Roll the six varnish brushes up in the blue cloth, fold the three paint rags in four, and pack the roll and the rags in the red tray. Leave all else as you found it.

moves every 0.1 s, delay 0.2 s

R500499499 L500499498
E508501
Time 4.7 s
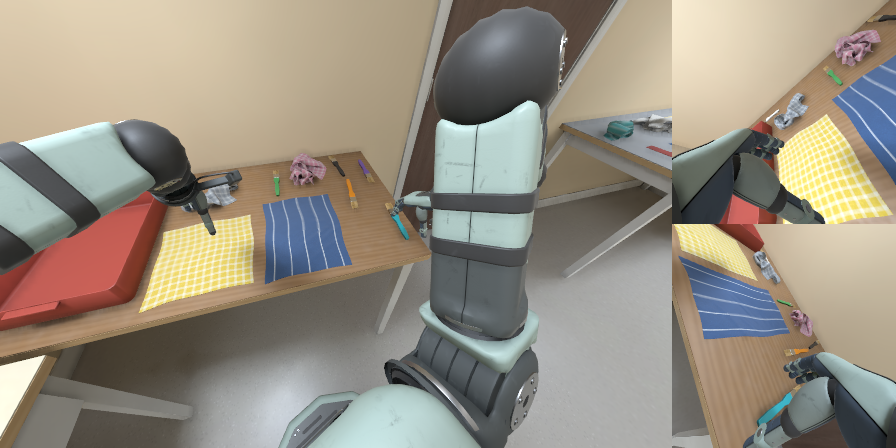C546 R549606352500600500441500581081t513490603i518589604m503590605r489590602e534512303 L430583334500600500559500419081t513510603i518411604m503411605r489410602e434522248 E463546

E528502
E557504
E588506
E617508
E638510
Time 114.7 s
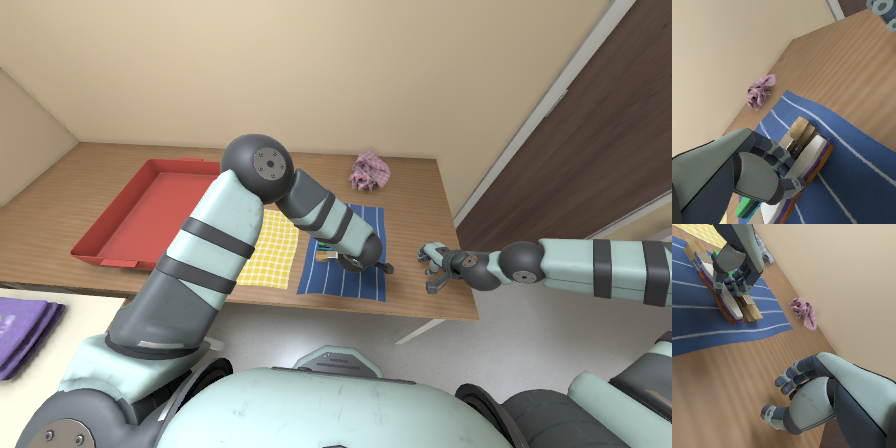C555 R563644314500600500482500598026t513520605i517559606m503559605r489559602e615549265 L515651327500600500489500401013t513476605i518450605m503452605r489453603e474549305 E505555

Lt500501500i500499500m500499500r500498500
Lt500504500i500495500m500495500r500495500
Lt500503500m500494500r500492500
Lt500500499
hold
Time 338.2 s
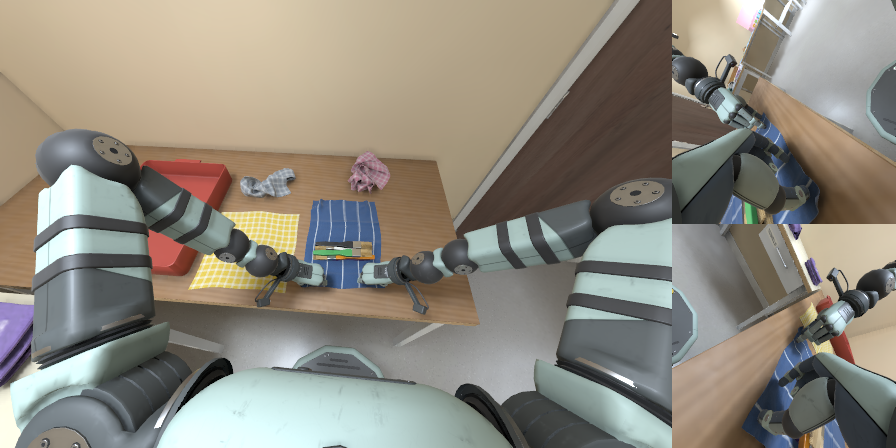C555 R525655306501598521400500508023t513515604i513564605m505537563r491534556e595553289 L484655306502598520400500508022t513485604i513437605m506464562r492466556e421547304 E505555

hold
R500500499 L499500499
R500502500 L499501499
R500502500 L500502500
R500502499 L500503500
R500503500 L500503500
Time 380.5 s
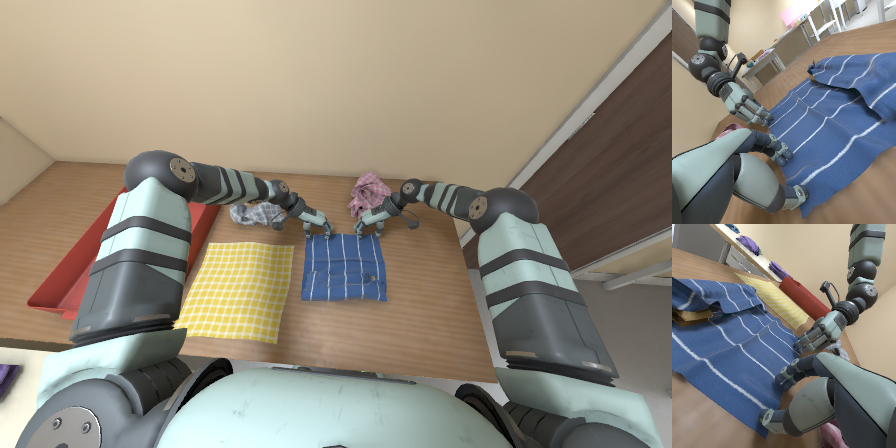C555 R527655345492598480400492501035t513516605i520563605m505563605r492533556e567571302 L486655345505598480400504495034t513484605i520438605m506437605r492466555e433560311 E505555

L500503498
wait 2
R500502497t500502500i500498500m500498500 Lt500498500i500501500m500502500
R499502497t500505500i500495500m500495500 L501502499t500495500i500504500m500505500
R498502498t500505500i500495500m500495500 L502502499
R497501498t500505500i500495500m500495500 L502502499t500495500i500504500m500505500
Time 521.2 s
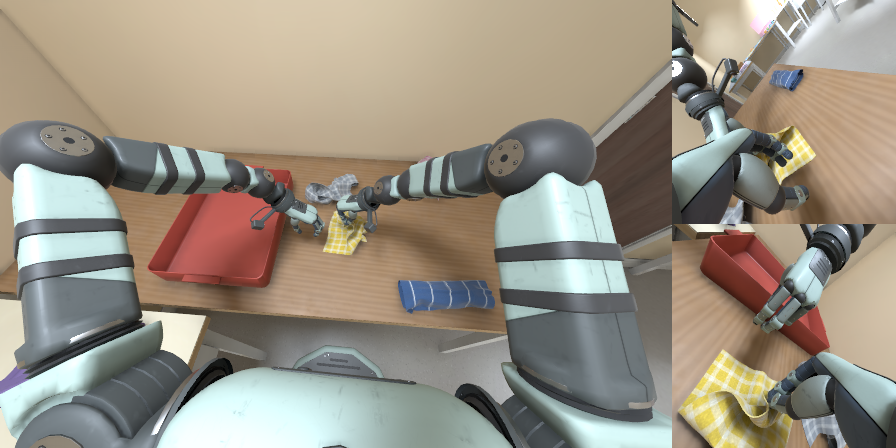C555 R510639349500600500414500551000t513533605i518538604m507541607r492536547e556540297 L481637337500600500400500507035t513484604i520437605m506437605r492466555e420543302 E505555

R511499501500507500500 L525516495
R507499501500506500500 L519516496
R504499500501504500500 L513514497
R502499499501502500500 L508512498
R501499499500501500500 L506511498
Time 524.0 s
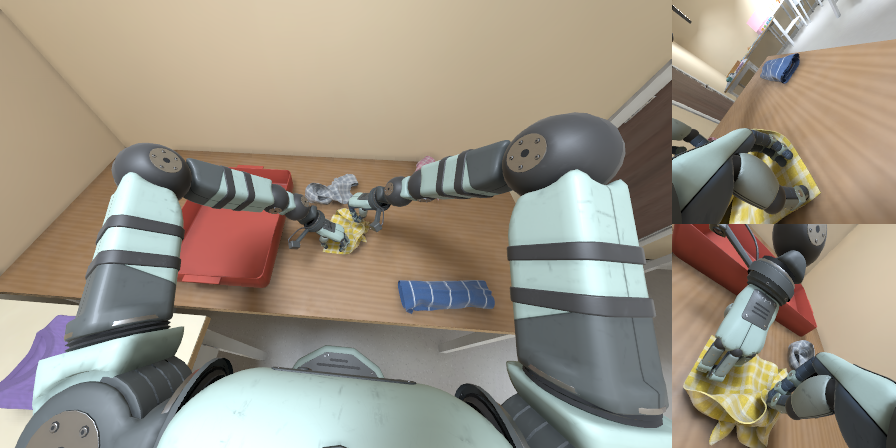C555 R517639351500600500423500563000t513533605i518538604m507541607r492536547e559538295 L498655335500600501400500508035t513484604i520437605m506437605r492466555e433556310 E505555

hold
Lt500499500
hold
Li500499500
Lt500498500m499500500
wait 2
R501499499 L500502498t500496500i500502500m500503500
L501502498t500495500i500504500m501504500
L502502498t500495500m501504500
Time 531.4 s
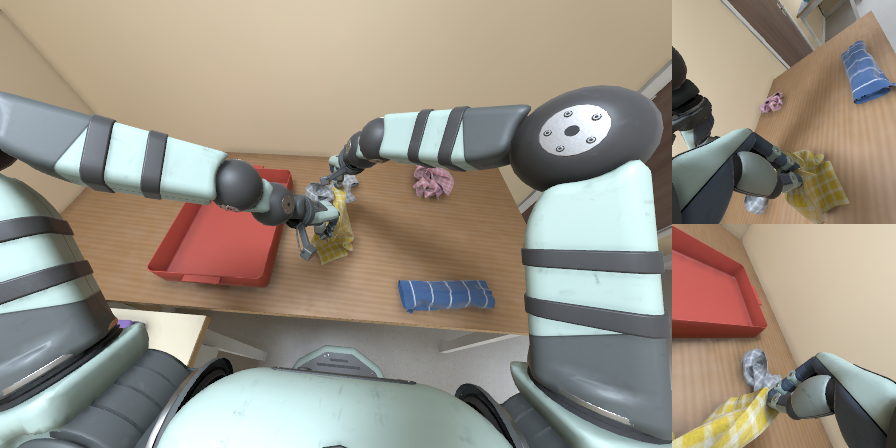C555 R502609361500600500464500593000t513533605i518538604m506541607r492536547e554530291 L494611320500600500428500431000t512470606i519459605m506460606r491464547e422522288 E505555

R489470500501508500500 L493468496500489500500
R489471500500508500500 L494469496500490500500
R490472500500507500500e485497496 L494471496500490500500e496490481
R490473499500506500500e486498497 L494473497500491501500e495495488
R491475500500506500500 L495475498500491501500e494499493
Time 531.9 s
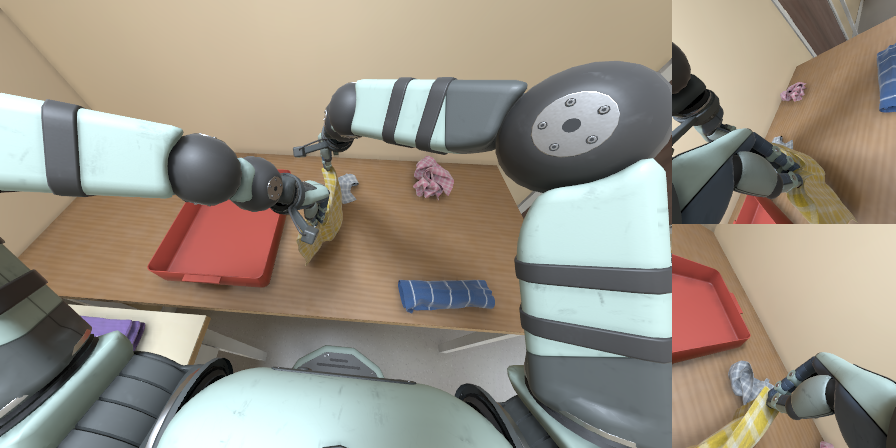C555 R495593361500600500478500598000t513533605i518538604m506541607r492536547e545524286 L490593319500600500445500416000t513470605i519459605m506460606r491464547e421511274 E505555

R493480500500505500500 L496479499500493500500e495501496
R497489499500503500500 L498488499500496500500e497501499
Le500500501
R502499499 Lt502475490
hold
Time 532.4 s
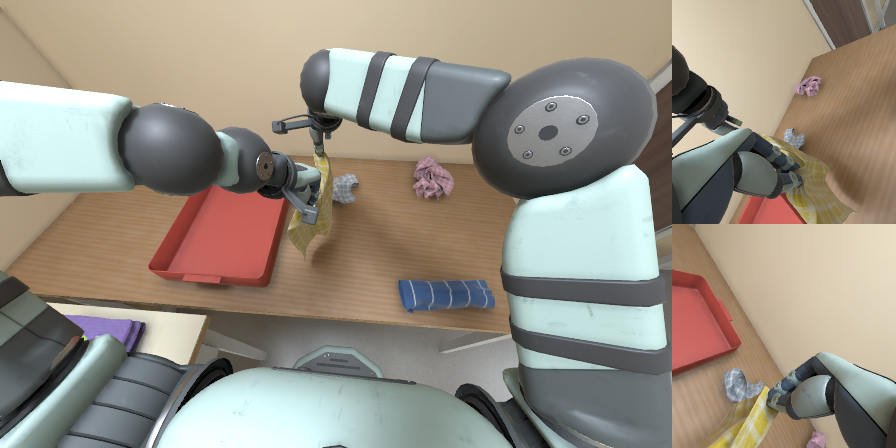C555 R491584362500600500487500599000t514533605i518538604m506541607r492536547e539522284 L488583318500600500456500410000t513470605i519459605m506460606r491464547e418510269 E505555

hold
L501500498
hold
hold
hold
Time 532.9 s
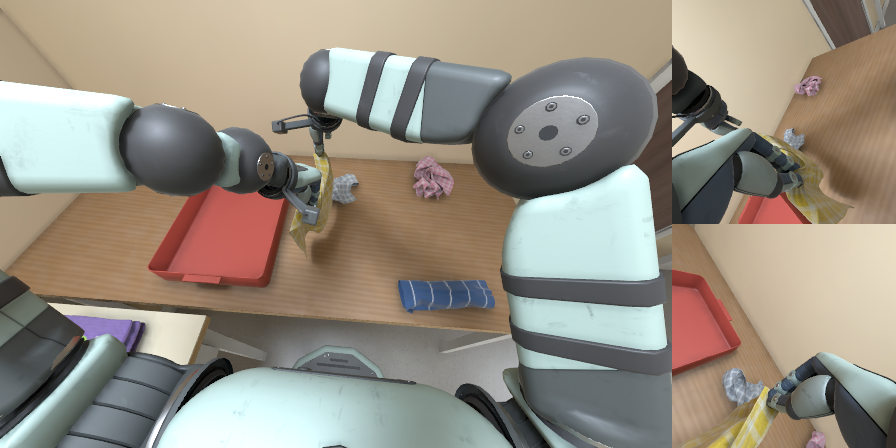C555 R491584362500600500487500599000t514533605i518538604m506541607r492536547e538522284 L488584318500600500456500410000t513470606i519459605m506460606r491464547e418510269 E505555

hold
hold
hold
hold
hold
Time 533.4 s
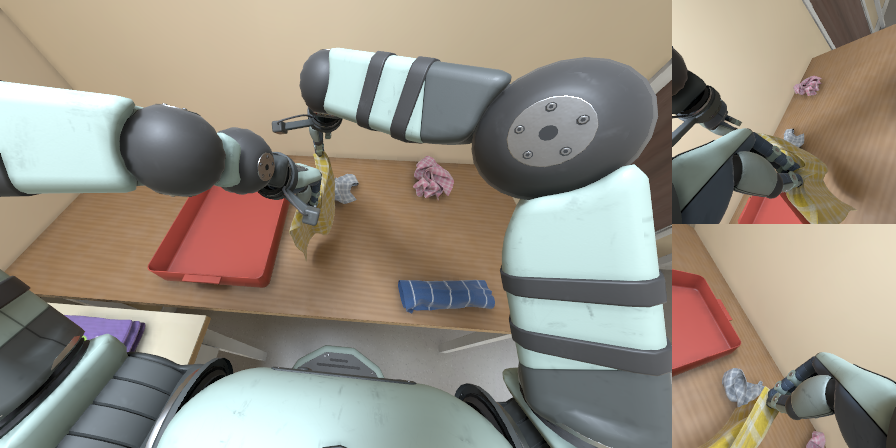C555 R491584362500600500487500599000t514533605i518538604m506541607r492536547e538522284 L488584318500600500456500410000t513470606i519459605m506460606r491464547e418510269 E505555

hold
hold
hold
hold
hold
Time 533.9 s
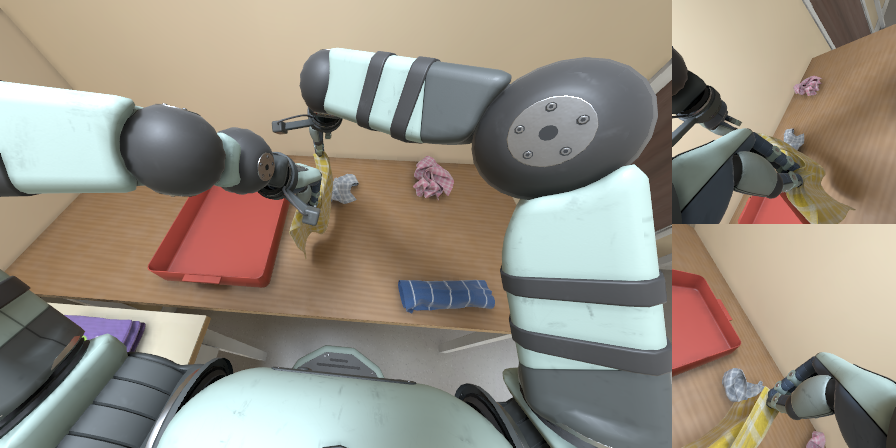C555 R491584362500600500487500599000t514533605i518538604m506541607r492536547e538522284 L488584318500600500456500410000t513470606i519459605m506460606r491464547e418510269 E505555

hold
hold
hold
hold
hold
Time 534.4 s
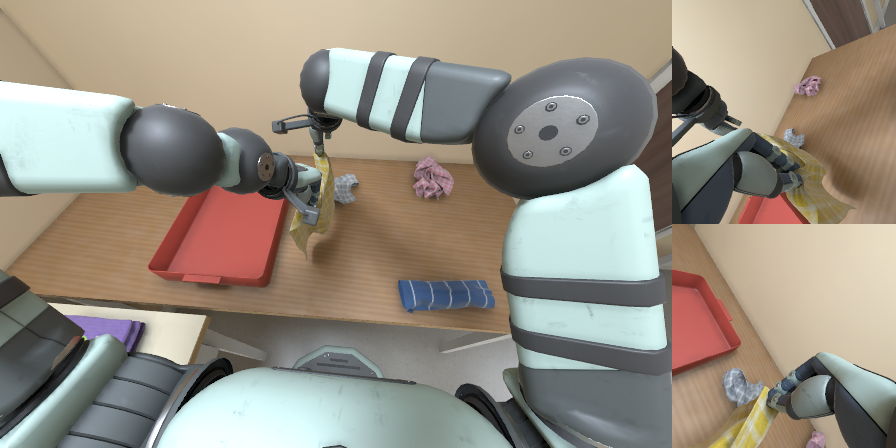C555 R491584362500600500487500599000t514533605i518538604m506541607r492536547e538522284 L488584318500600500456500410000t513470606i519459605m506460606r491464547e418510269 E505555

hold
hold
hold
hold
hold
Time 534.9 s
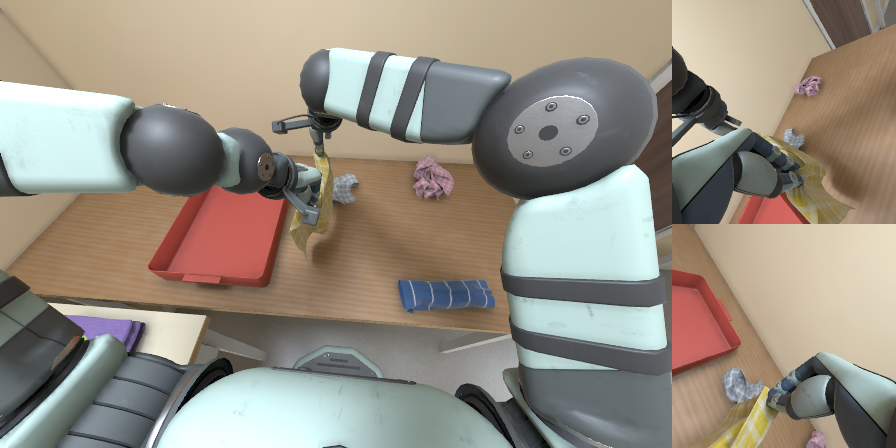C555 R491584362500600500487500599000t514533605i518538604m506541607r492536547e538522284 L488584318500600500456500410000t513470606i519459605m506460606r491464547e418510269 E505555

hold
hold
hold
hold
hold
hold
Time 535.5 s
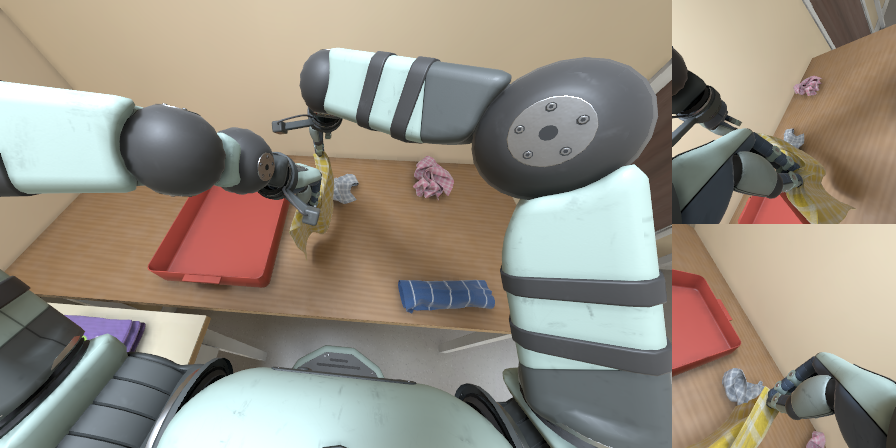C555 R491584362500600500487500599000t514533605i518538604m506541607r492536547e538522284 L488584318500600500456500410000t513470606i519459605m506460606r491464547e418510269 E505555

hold
R490500500500500502500 L489499499e486509502
R478500502500501505500 L477500500500501500500e472518503
R474501503501501506500 L473502500e469521504
R476502502501501506500 L476502500500501500500e473520503
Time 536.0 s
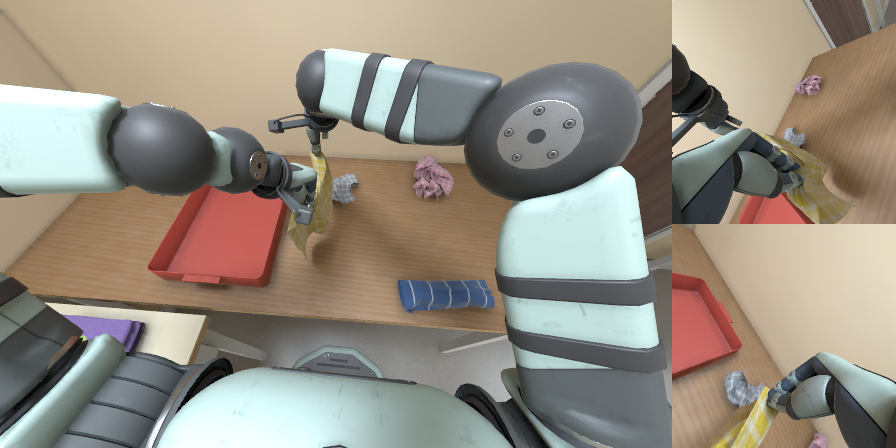C555 R487584362497600500487500599000t514533605i518538604m506541607r492536547e536523284 L484583319500600500456500410000t513470606i519459605m506460606r491464547e415511270 E505555

R483502501501501507500 L482502500e480516500
R491503501500501507500 L489504499
R498508500500501508500 L496508498501501501500
R502513499501501509500 L501513499
R505520499501501510500 L504520499500501500500
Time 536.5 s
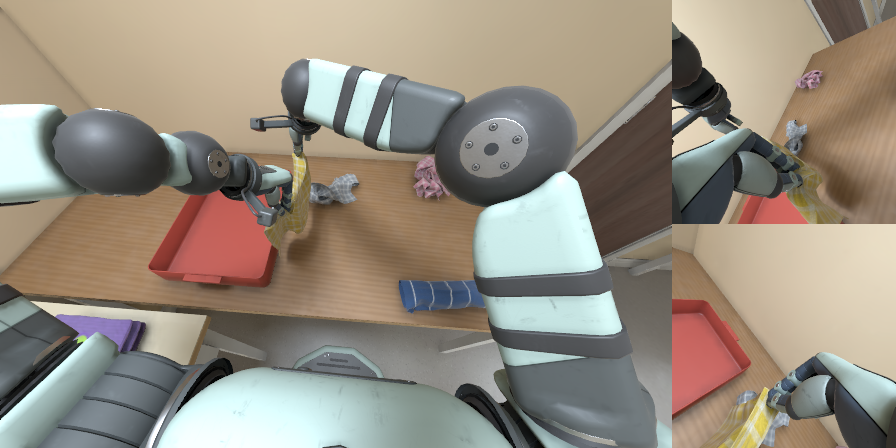C555 R478585364485599501489497599000t513533605i518538604m506541607r492536547e534527286 L474586319500600500454500411000t513470606i519459605m506460606r491464547e403521270 E505555

R507525499501501510500 L506525499
R510525498500501509500 L509524498500501500500
R513521497500501507500 L512521497
R518518497500501506500 L517518497500501500500
R522518497500501507500 L520517497
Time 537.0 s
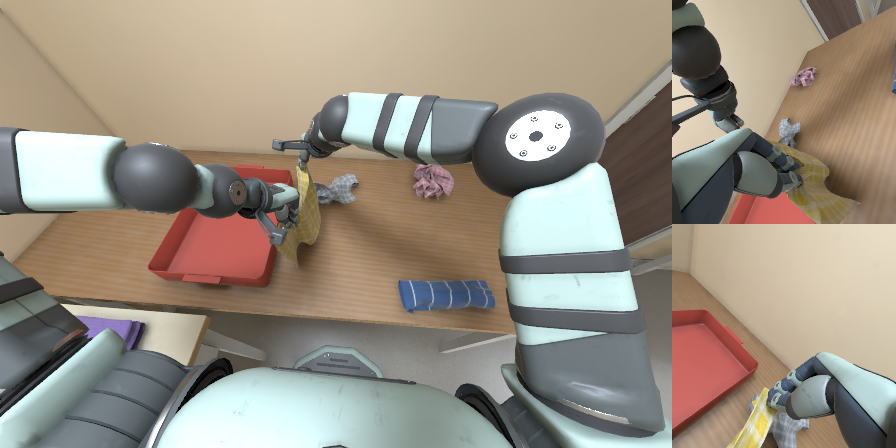C555 R480597364469595502492495600000t513533605i518539604m506541607r492536547e546531292 L477598319500600500452500412000t513470606i519459605m506460606r491464547e405523275 E505555

R524518498501501507500 L523517497
R525518498501501507500 L525518497500501500500
R525518497500500507500 L524518497e528505523
R524519497500500507500 L522518497
R522520497500501507500 L521519497500501500500
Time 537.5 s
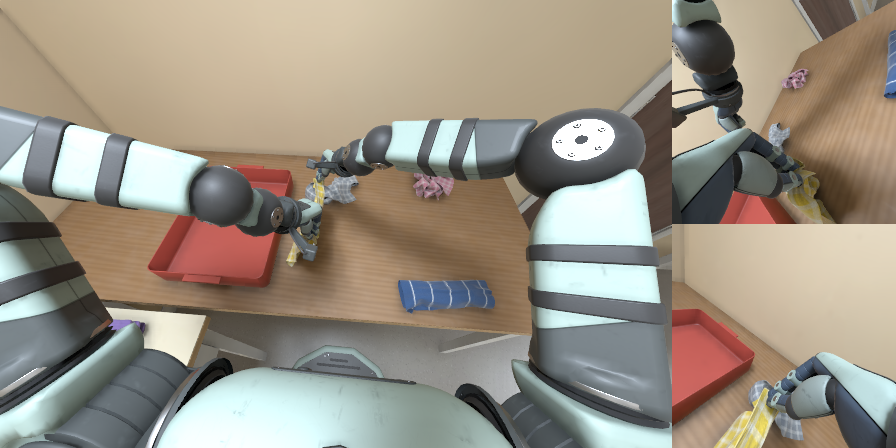C555 R491608363457590504494493600000t513533605i518539604m506541607r492536547e561536295 L488608318500600500451499413000t513470606i519459605m506460606r491464547e418521285 E505555

R522519498500501508500 L521519497
R522519498500501508500 L521520497
R522520498500501508500 L520520496501501500500
R521520497500501508500 L520519497
R521519498500501507500 L520519497500501500500
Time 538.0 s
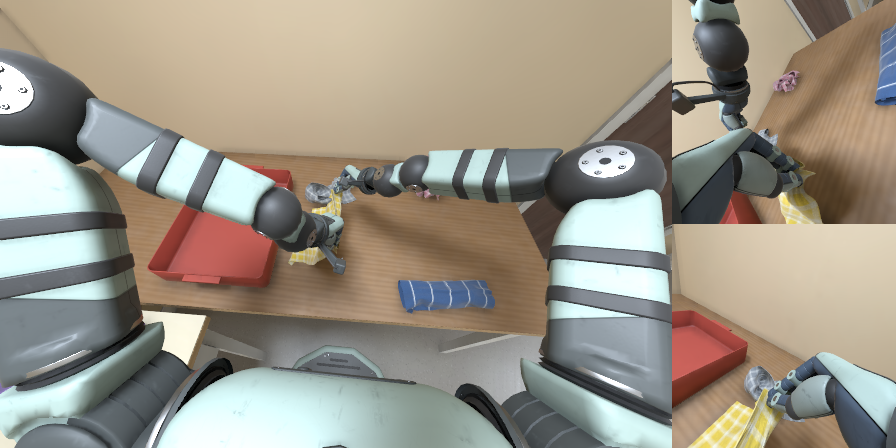C555 R503619362445583504497493600000t513534605i518539604m506541607r492536547e577545295 L499619317500600500450500413000t513470606i519459605m506460606r491464547e434525296 E505555

R521519498500500507500 L520519497
R521519498500500507500 L520518497i498511495
R521518498501501507500 L520518497500501499500
R520518498500501507500 L519518497
R519517498500501507500e517525493 L518517497500501500500t501475490i494509496
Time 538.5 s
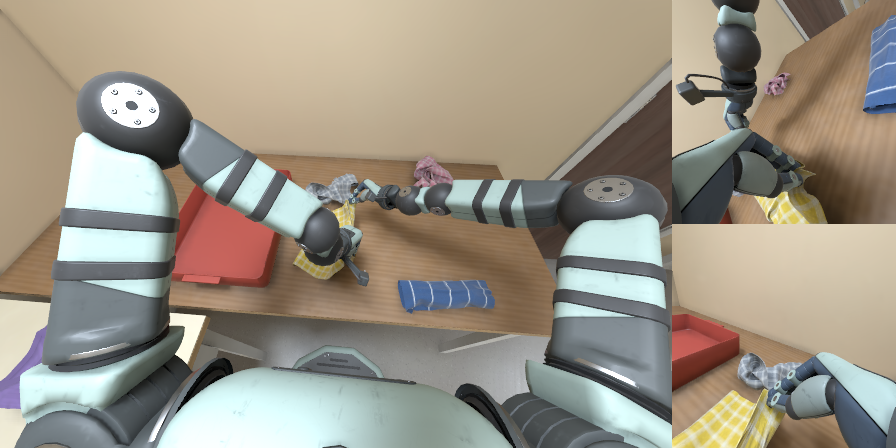C555 R514630361434575505499492600000t513534605i518539604m506541607r492536547e588556293 L511630316500600500449500414000t514470606i522460605m506460606r491464547e450531301 E505555

R519517498500501507500e515525493 L519516497
R519517498500500507500 L519516497
R519516498500500506500 L518516497i498512495e517519505
R518515498500501506500 L517514498500501500500
R517514497500501506500 L516513498
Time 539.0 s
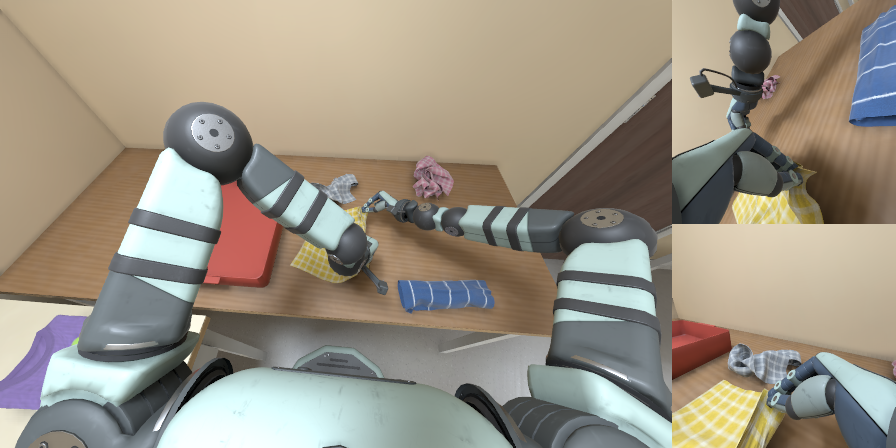C555 R525640360425565506501493600000t513534605i518539604m506541607r492536547e597568289 L521640315500600500448500415000t514469605i517458605m506461606r491464547e463539304 E505555

R517513497500501506500 L516513497
R517512498500500506500 L517512497
R517512498500500506500 L516511498500501499500
R516511498500501505500 L515511498
R515510498500501505500 L514510498
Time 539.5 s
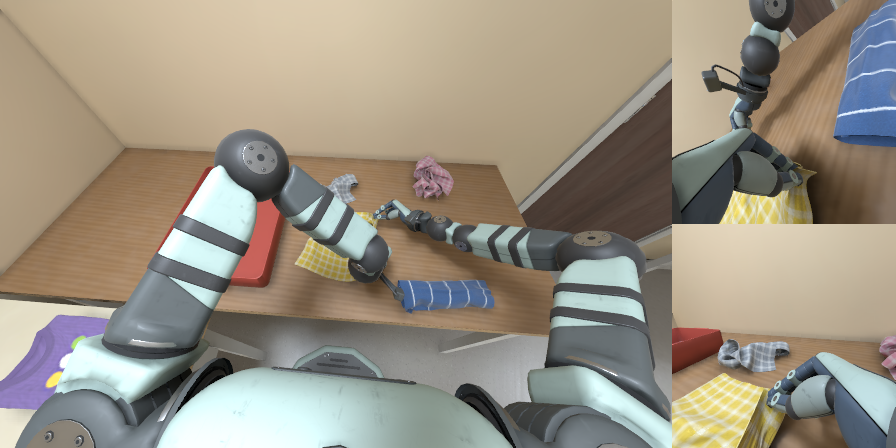C555 R535647359418556506503493600000t513534605i518539604m506541607r492536547e601578286 L531647314500600500447500415000t514469606i516458605m506461606r491464547e473548305 E505555

R514509498500500505500 L513508497e509515500
R508505499 L508505498e503513502
hold
hold
R498500499 L499499499500501500500
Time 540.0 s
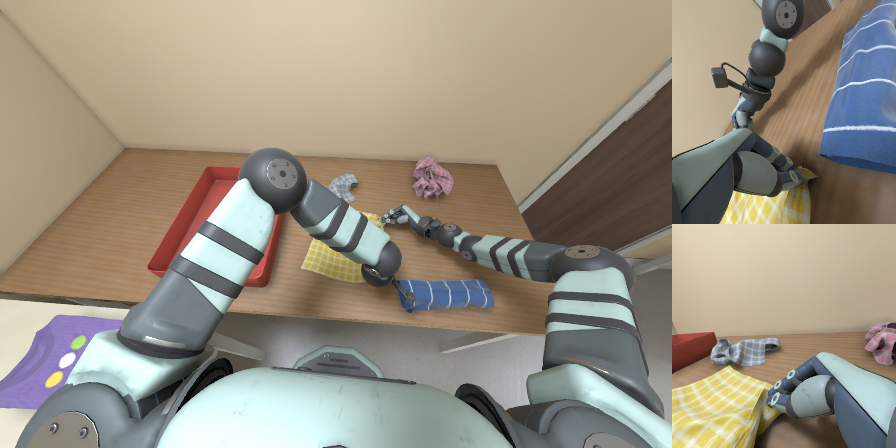C555 R542651359414550507504494600000t514534605i518539604m507541607r492536547e602585283 L538651314500600500446500416000t514469606i516458605m506461606r491464547e478554304 E505555

hold
L499499499
R498498499 L498498499
R491491499 L491491499500499500500
R483483499500500499500 L484483499
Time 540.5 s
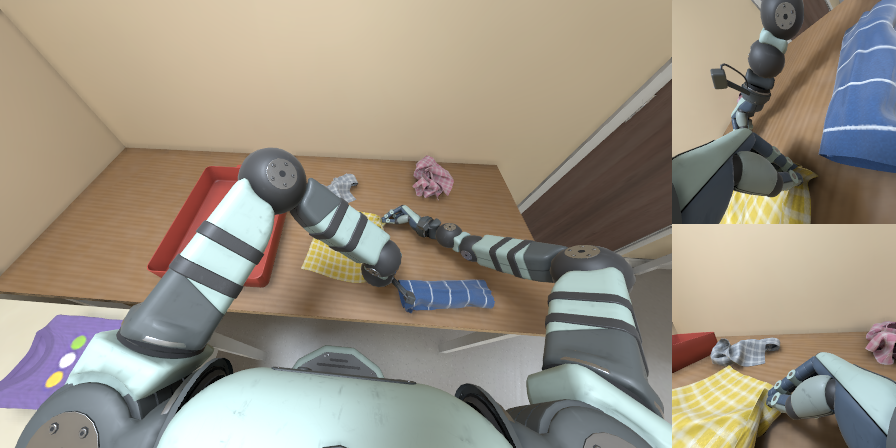C555 R542651359414550507504494600000t514534605i518539605m507541607r492536547e602585283 L538651314500600500446500416000t514469606i516458605m506461606r491464547e478554305 E505555

R478478499500500498500 L481478499501499500500
R477476499 L479476499501499500500
R477475500501500498500 L478476499500499500500
R476474500 L477475500500499500500
R474473501500500499500 L476474501500499500500
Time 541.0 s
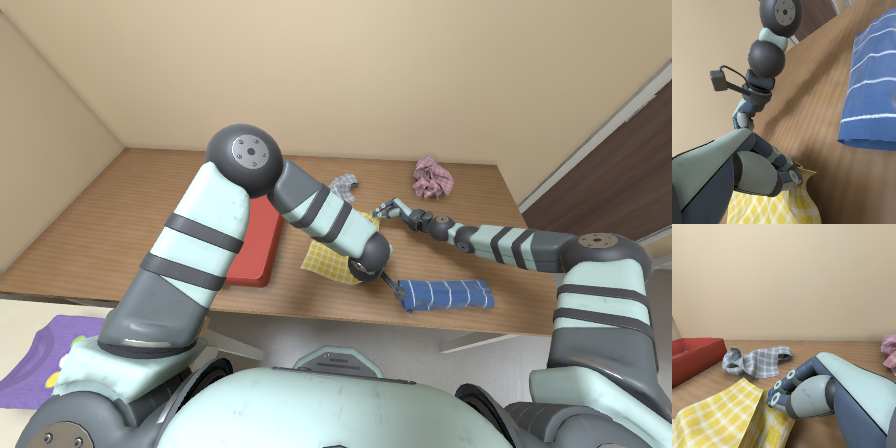C555 R532642359415552507504494600000t513534605i518539604m507541607r492536547e602578285 L529641314500600501447500415000t514469606i516458605m506461606r491464547e471546305 E505555

R473473501500499498500 L475473500500499500500
R472472501 L474472500500499500500e468481496
R471471501500500498500 L473472500500499500500
R470471501501500498500 L472472501500499500500
R470470501501500498500e486485508 L472471501
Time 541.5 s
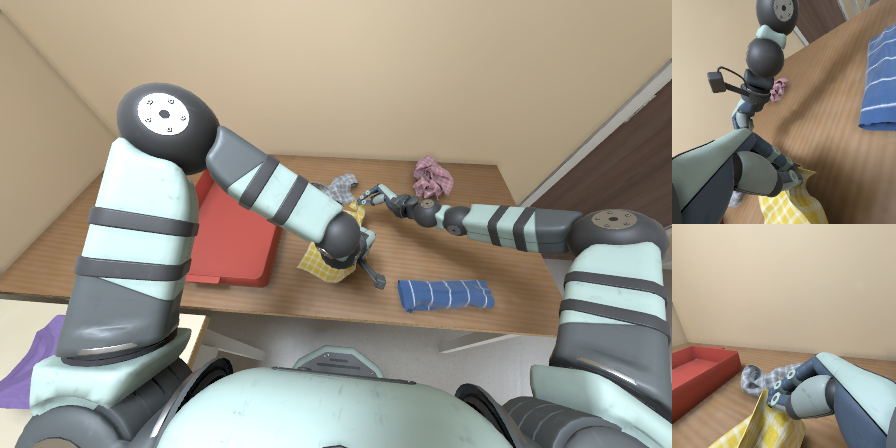C555 R518627360416554506503493600000t513534605i518539604m507541607r492536547e599567288 L516627315500600501449501414000t514469606i516458605m506461606r491464547e456534303 E505555

R470470501 L472471500500499500500
R470470501500499498500 L472471500
R470470501 L472470501500499500500
R470469502501500498500 L472470501
R471470501501500498500 L473470500500499501500e462495480
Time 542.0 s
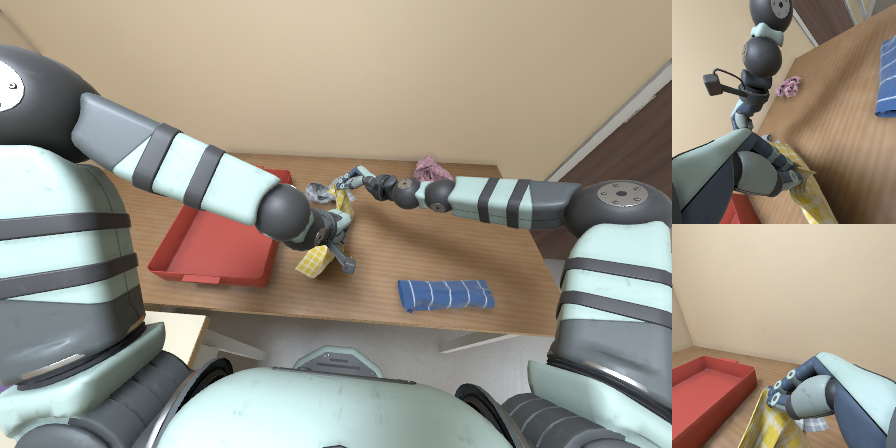C555 R502611361418557506502492600000t513534605i518539604m507541607r492536547e591557292 L501611316500600501451501413000t514469606i516458605m506461606r491464547e435524295 E505555

R472470501501499498500 L475470500499498501500
R474471501500499498500 L476471501
R474472501500500498500 L476473501500499500500
R474475501501500498500 L476476500
R474479501501500498500 L476479500500499500500
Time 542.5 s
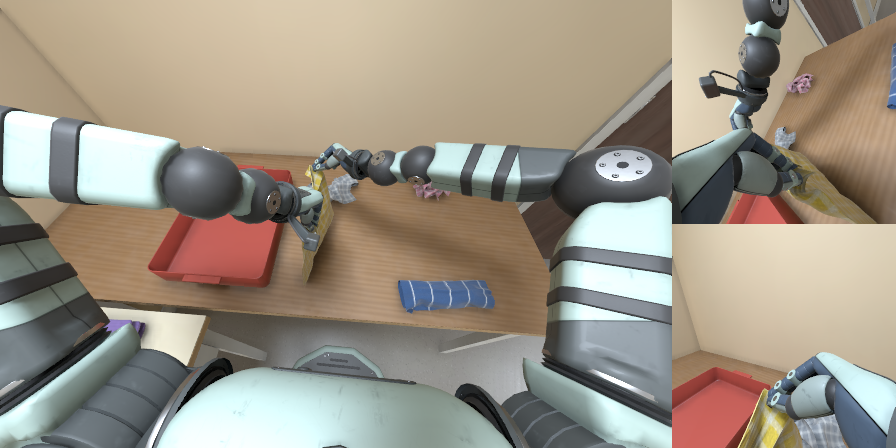C555 R487595362420560506501491600000t513534605i518539604m507541607r492536547e580546294 L486595317500600500453500412000t514469606i516458605m506461606r491464547e415521283 E505555

R474481501501500498500 L476482501500498500500
R474483501501499498500 L476484501
R474486501500499498500 L477486500
R477488501500500498500 L480489500500499500500
R487493500 L488494499
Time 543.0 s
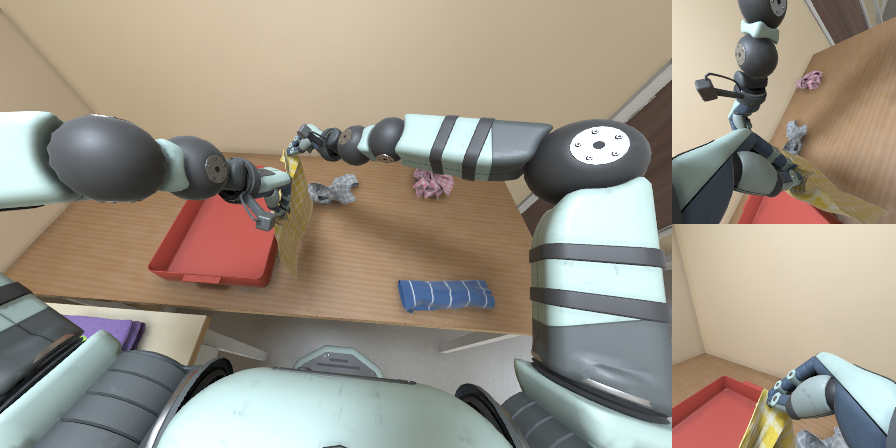C555 R472585364423563506499490599000t513534605i518539604m506541607r492536547e566539296 L473585318500600500455501411000t514469606i516458605m506461606r491464547e401524272 E505555

R497497499
hold
L503499499
hold
hold
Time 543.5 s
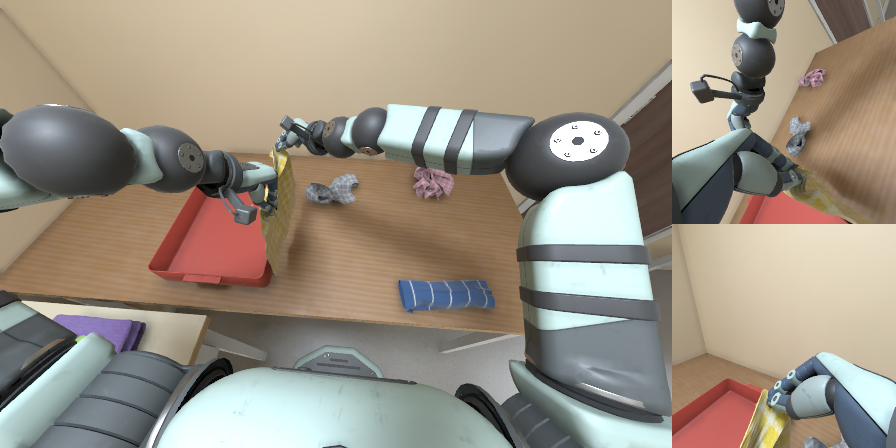C555 R468583364424564506499490599000t513534605i518539604m506541607r492536547e560537296 L469583318500600500455501411000t514469606i516458605m506461606r491464547e396526268 E505555

hold
hold
hold
hold
hold
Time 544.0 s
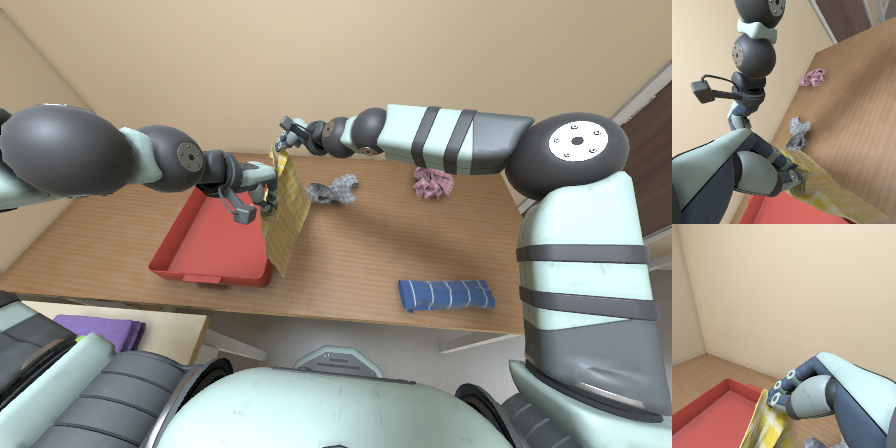C555 R467583364424564506499490599000t513534605i518539604m506541607r492536547e560537296 L468583318500600500455501411000t514469606i516458605m506461606r491464547e396526268 E505555

hold
hold
hold
hold
hold
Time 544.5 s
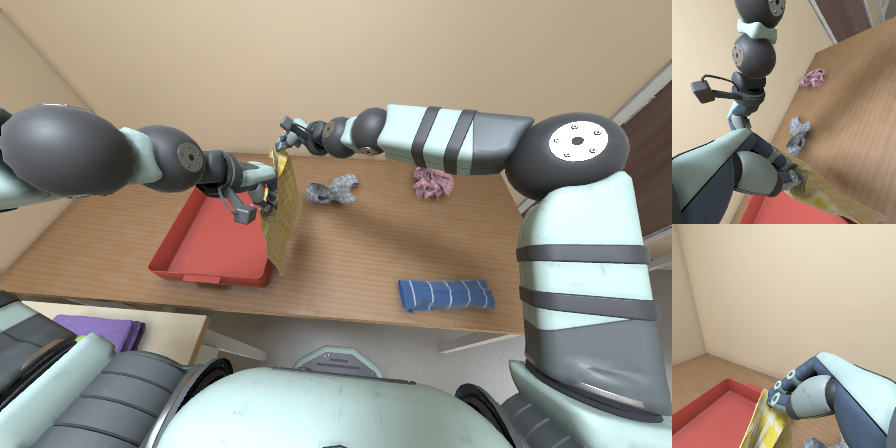C555 R467583364424564506499490599000t513534605i518539604m506541607r492536547e560537296 L468583318500600500455501411000t514469606i516458605m506461606r491464547e396526268 E505555

hold
hold
hold
hold
hold
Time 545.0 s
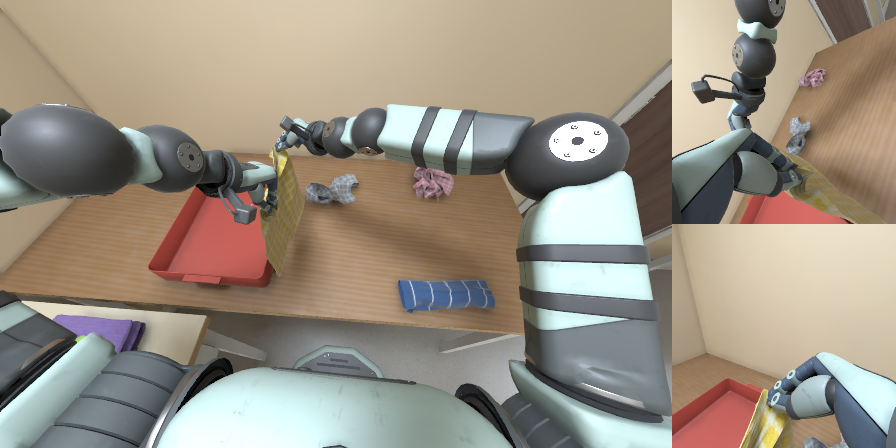C555 R467583364424564506499490599000t513534605i518539604m506541607r492536547e560537296 L468583318500600500455501411000t514469606i516458605m506461606r491464547e396526268 E505555

hold
hold
hold
hold
hold
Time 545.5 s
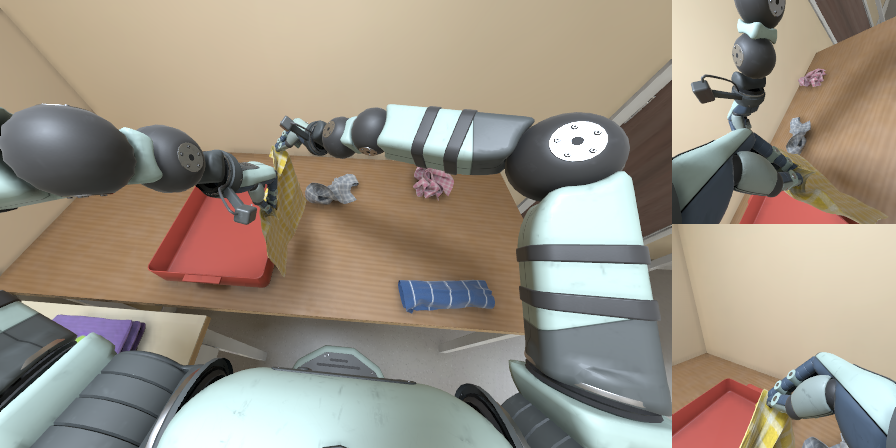C555 R467583364424564506499490599000t513534605i518539604m506541607r492536547e560537296 L468583318500600500455501411000t514469606i516458605m506461606r491464547e396526268 E505555

hold
hold
hold
hold
hold
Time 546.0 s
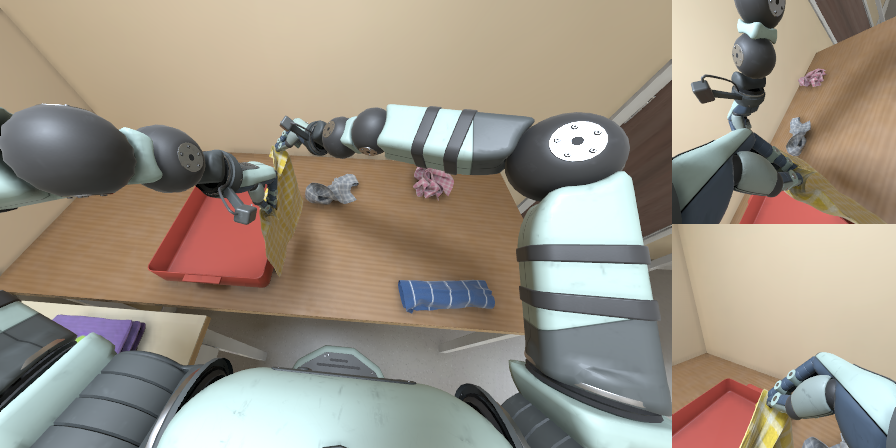C555 R467583364424564506499490599000t513534605i518539604m506541607r492536547e560537296 L468583318500600500455501411000t514469606i516458605m506461606r491464547e396526268 E505555

hold
hold
hold
hold
hold
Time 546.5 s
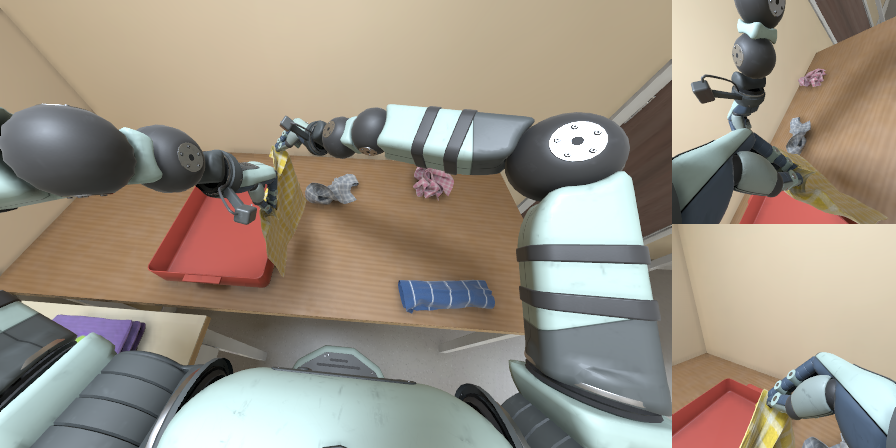C555 R467583364424564506499490599000t513534605i518539604m506541607r492536547e560537296 L468583318500600500455501411000t514469606i516458605m506461606r491464547e396526268 E505555

hold
hold
hold
hold
hold
hold
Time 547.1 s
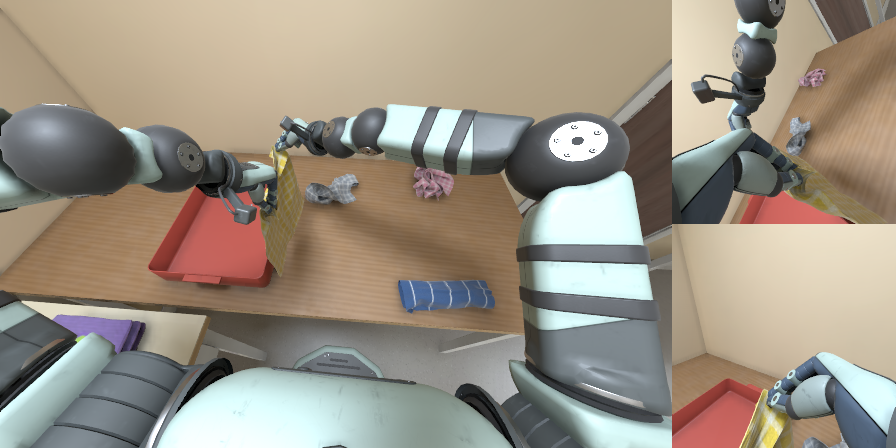C555 R467583364424564506499490599000t513534605i518539604m506541607r492536547e560537296 L468583318500600500455501411000t514469606i516458605m506461606r491464547e396526268 E505555

hold
hold
R501507498 L502507498500500501500
R502515497501500500500 L502514498
R503517497 L503516498
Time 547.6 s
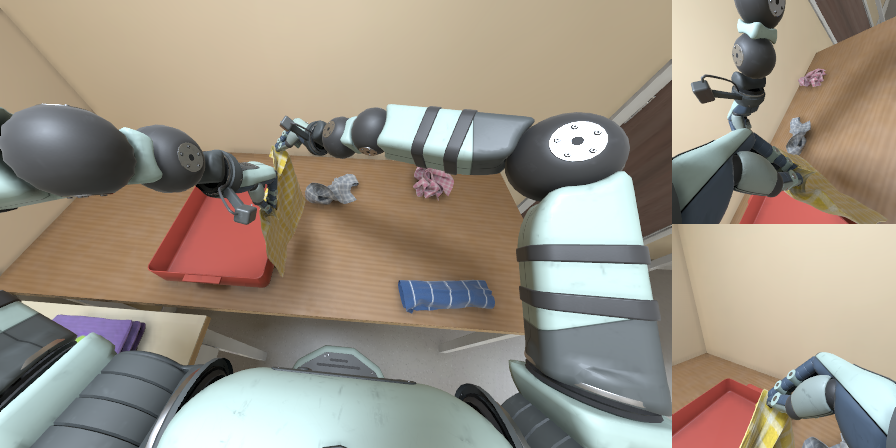C555 R467583364424564506499490599000t513534605i518539604m506541607r492536547e560538296 L469583318500600501455501410000t514469606i516458605m506461606r491464547e396526268 E505555

R503515498e504512505 L505515498
R507514497500500499500 L508514498
R512511498500500498500 L511512498e508502514
R517510498500500497500 L516511497500500499500e511500515
R521510497500500497500 L520511497
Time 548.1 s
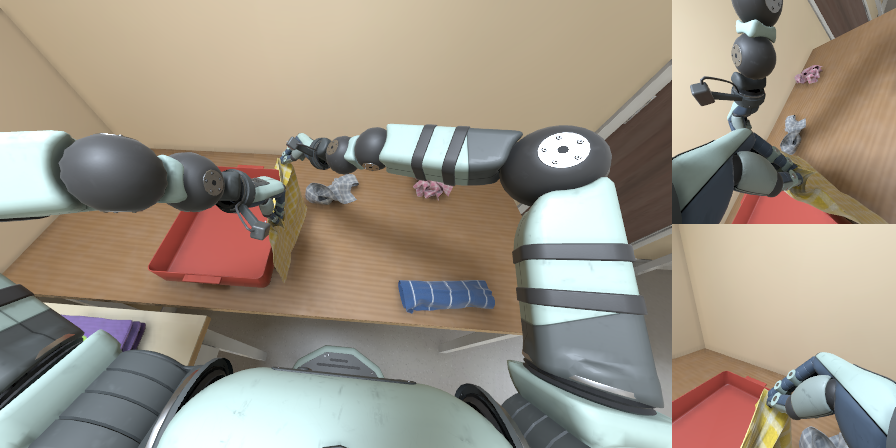C555 R470592363424565506499489599000t513534605i518539604m506541607r492536547e562542297 L471592318500600500455500410000t514469606i516458605m506461606r491464547e398527272 E505555

R523509497500500497500 L521510497499501499500
R523509497500500497500 L521509497
R522508497500500496500 L520508498500500498500
R522507498500500496500 L520508497
R523508497500500496500 L521508497500501498500
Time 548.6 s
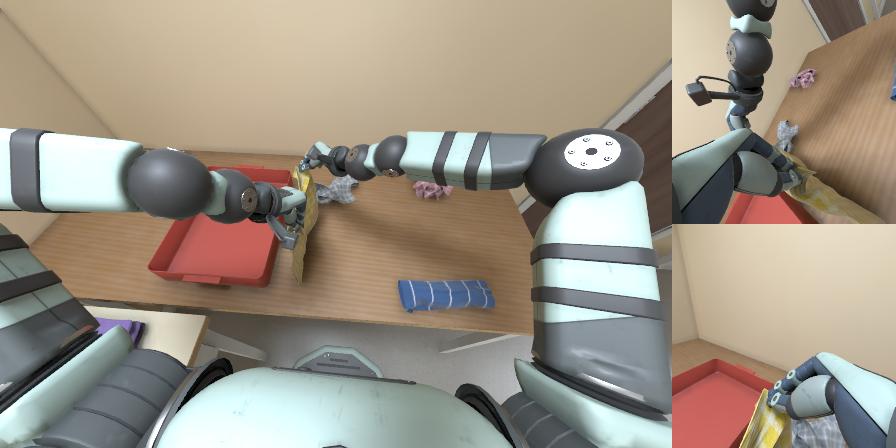C555 R481598362428570506498490599000t513534605i518539604m506541607r492536547e569542296 L481597317501600499455500411000t514469606i516458605m506461606r491464547e407524280 E505555

R523508497500500496500 L522509497
R523509498499500496500 L521510497500501498500
R523510497499500496500 L521510497
R523510497500500496500 L521510498
R522510497500500496500 L521511497501500499500
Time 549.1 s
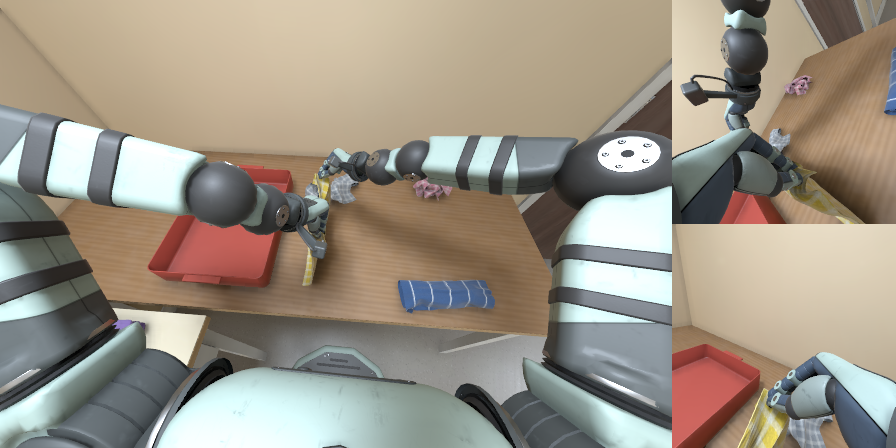C555 R493603361434575505497491600000t513534605i518539604m506541607r492536547e576541294 L492603316505600499454501411000t514469606i516458605m506461606r491464547e418522287 E505555

R522511498500500496500 L520511497501500498500
R521511498500500496500 L519512497500501498500e518509515
R520511497499500496500 L518512498500501498500
R519512498500500496500 L517513498500501498500
R519512498500500496500 L517513497
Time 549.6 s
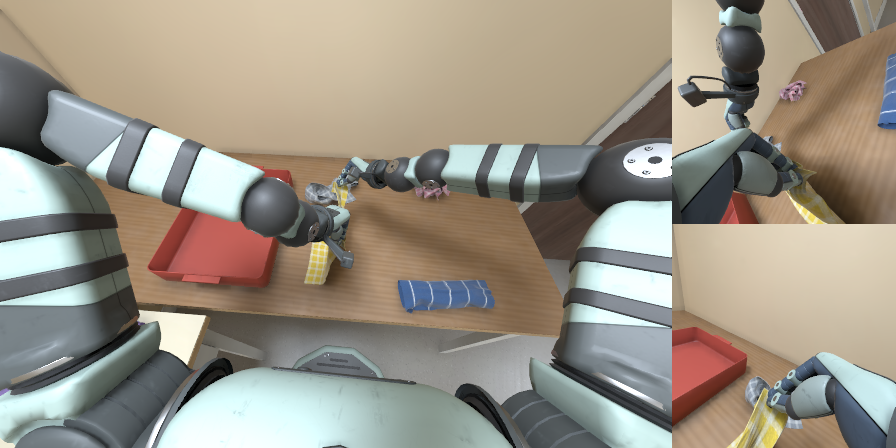C555 R505610360440580505497491600000t513534605i518539604m506541607r492536547e582542291 L504610315507600499453503412000t514469606i516458605m506461606r491464547e431524294 E505555

R518512497500500496500 L517513497500500498500
R518512497500500496500 L516512498
R516512498499500496500 L514512498500501499500
R515512498499500496500 L513512498500501498500
R514512498500500496500e507507499 L513512498
